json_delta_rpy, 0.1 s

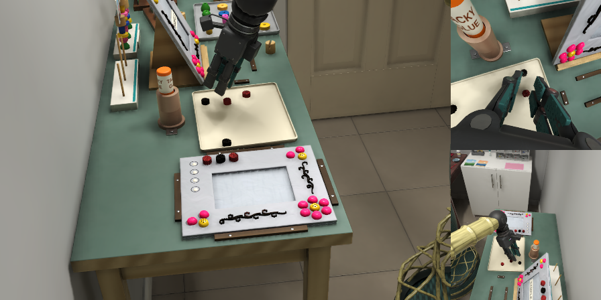R 686 -79 888, 40 -11 -91, -27 -96 0, 26. Camera 409 1018 1510, 20 -79 -58, -98 -20 -6

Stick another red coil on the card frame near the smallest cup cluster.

{"arm": {"position": {"x": 0.5, "y": -1.8, "z": -4.8}, "rotation": {"roll": 0.4, "pitch": -0.2, "yaw": -0.3}}}
